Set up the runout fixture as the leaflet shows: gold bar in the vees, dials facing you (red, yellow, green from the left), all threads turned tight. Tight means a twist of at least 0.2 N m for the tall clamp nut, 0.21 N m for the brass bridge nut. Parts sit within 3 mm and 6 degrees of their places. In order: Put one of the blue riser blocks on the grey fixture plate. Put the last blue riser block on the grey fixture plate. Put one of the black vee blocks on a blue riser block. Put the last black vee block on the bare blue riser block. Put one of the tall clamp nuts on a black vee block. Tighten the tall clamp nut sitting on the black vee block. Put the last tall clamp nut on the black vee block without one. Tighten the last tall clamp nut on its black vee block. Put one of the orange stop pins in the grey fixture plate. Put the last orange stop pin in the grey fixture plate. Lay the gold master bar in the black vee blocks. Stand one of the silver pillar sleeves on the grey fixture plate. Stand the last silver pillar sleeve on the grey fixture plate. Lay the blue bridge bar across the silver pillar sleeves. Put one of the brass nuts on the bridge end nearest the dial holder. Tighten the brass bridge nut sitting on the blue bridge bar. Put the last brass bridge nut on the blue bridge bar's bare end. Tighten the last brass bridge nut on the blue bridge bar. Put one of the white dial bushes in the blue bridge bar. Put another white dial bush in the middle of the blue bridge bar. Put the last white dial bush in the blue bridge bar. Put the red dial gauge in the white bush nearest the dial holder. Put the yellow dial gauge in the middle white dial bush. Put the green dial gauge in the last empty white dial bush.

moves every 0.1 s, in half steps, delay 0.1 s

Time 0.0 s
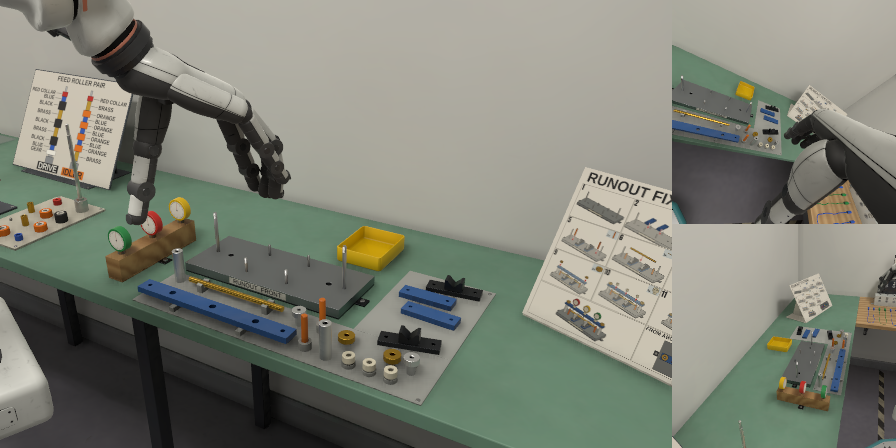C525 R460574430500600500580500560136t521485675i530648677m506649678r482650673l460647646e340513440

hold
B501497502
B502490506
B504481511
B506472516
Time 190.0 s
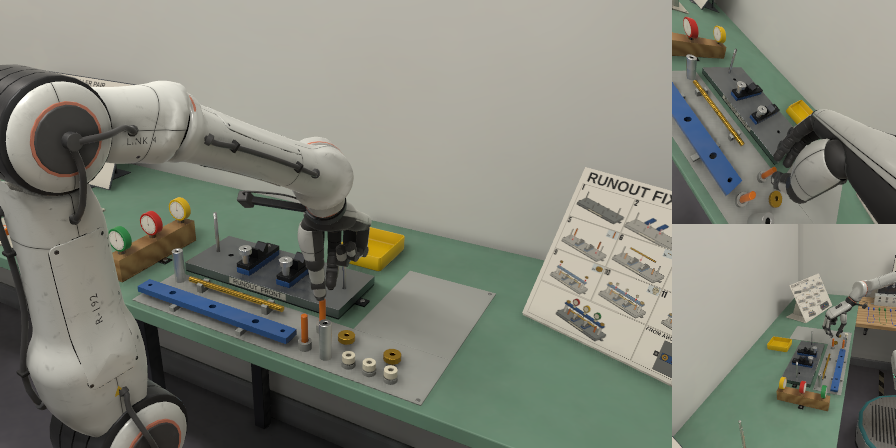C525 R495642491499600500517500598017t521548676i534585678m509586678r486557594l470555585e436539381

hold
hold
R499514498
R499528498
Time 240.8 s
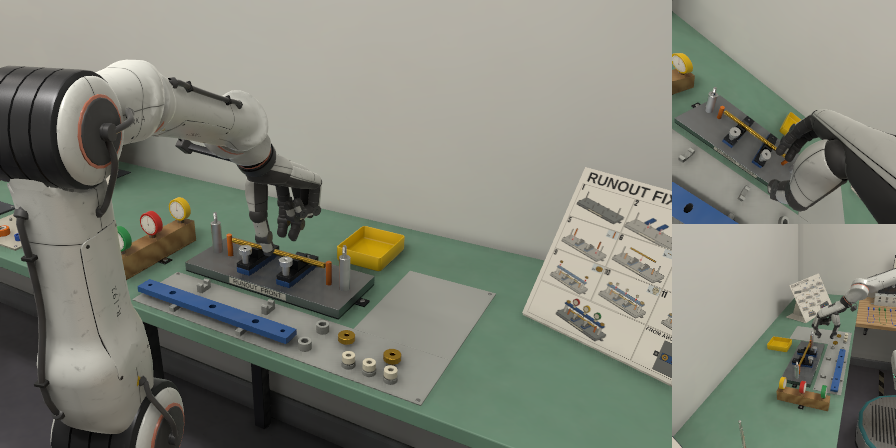C525 R472630512501600503547497588045t521533677i534600678m509599678r486557594l470555584e439539381

R407536476495504504500
R414552476
R428562479497502503500
R448568485
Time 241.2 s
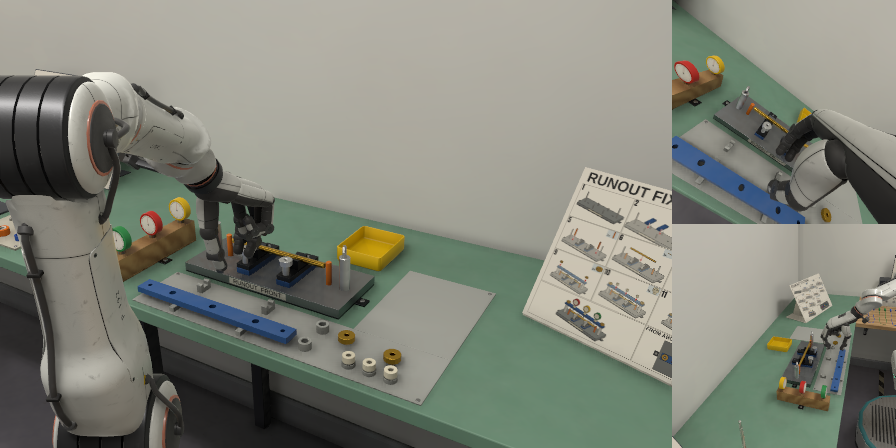C525 R452637506501600501549499587045t521533677i534600678m509599678r486557594l470555585e441540376

R466564491
R482554494
R494534496
R499514498
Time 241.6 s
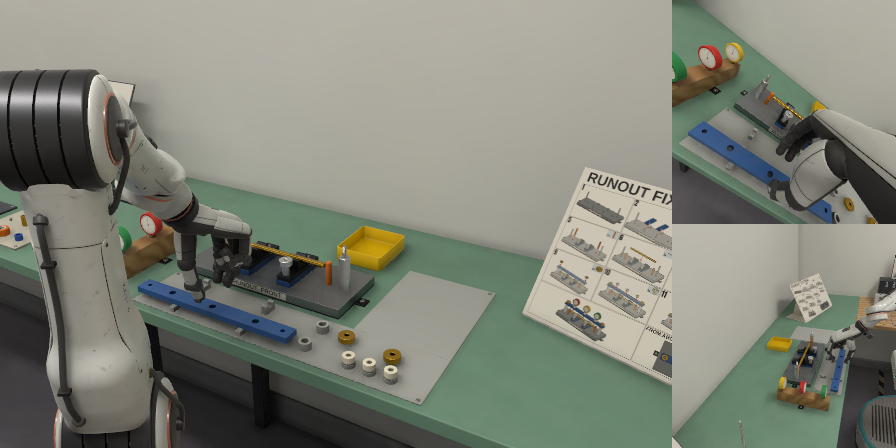C525 R444651504500600500550500587045t521533677i534600678m509599678r486557594l470555585e441539381

R501502497
hold
hold
hold
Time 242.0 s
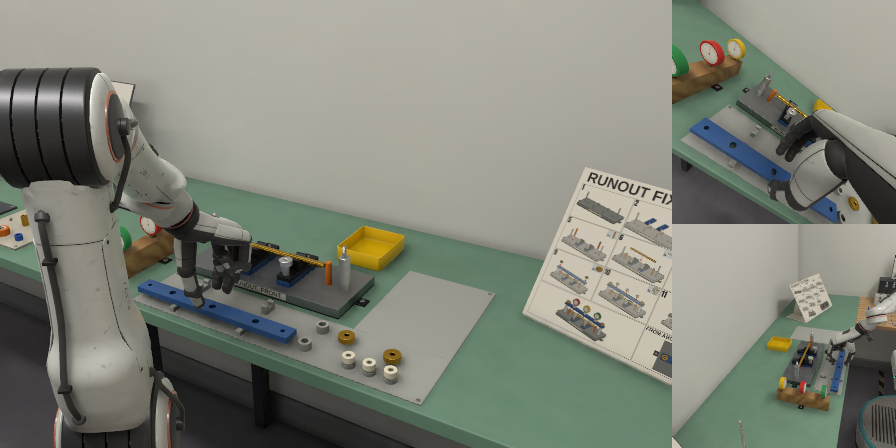C525 R444653504499600500550500587045t521533677i534600678m509599678r486557594l470555585e441539382

hold
R502500499
R503500501
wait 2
R501498497
R501500497
R501514497
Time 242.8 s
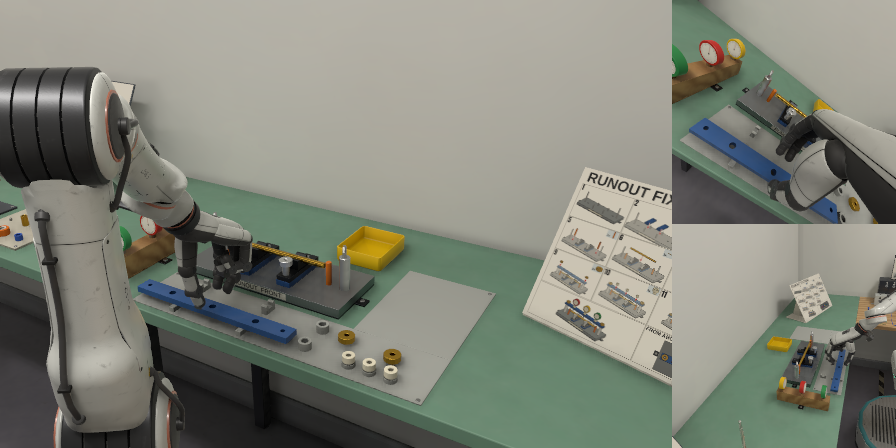C525 R444653504499600500550501587045t521533677i534600678m509599678r486557594l470555585e441539382

R502526499
R500530500
R499526498
R501520497
